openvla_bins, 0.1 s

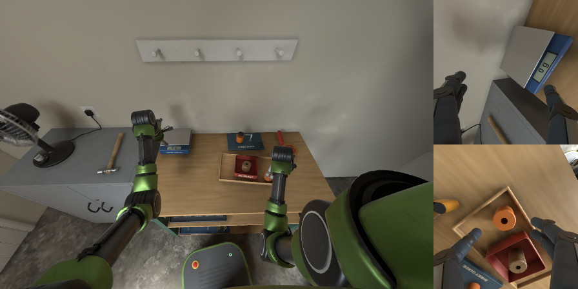R 315 142 815, 0 65 76, -58 62 -53, 83, tips 0 -51 146, 12 50 147, -12 50 147. L -316 -70 845, -11 -13 99, 25 96 16, 126, tips 0 75 145, 12 -74 147, -12 -74 147. Base. Camera 819, 0 -64 -77

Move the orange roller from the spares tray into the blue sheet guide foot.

129 133 133 128 128 128 160 128 131 128 128 126 128 128 125 128 128 128 128 128 128 128 255 128 128 128 128 128 128 128 128 128 128 128 128
